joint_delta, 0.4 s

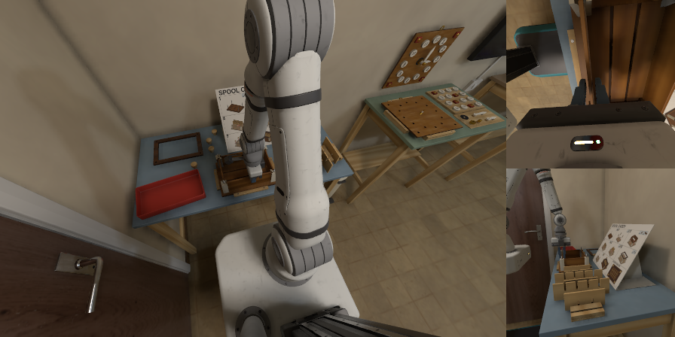R joints -5 24 141 -1 16 -84, 389 28 68, -1 0 -100, 100 0 -1, 17. Torso joints 538. Base. Camera -7 132 738, 54 -15 -83, -26 -97 0

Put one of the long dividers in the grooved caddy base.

R504409492502599498500
